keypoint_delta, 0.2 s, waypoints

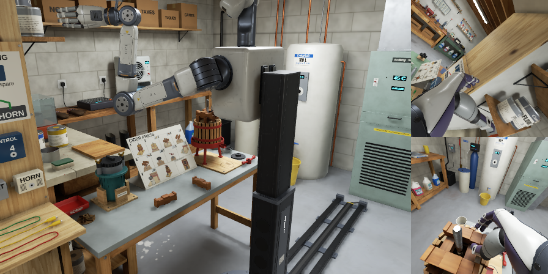R 62 422 1949, -33 90 30, 66 -1 75, 36, tips 15 21 124, 24 73 125, 6 73 125, -10 40 62, -21 39 58. L -493 -100 1234, -78 0 62, 62 -1 78, 96, tips 15 12 123, 21 -106 124, 4 -106 125, -13 -107 122, -28 -104 102. Base. Camera 781, 0 30 95, 100 0 0

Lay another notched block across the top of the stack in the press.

R508483476503505473494505491t500497501i500502500m500502500r500500502l500500502 L500500500 B500500500
